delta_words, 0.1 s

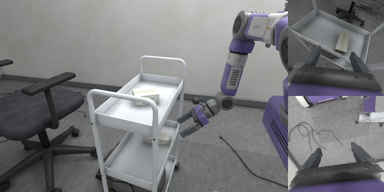R 558 157 734, 0 100 0, -96 0 28, 94. L 168 517 676, -76 65 4, 6 0 100, 94. Camera 977, -1 46 89, 100 2 0

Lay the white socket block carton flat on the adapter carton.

R right 0 L left 20 down 31 away 17 cw 6 tipright 2
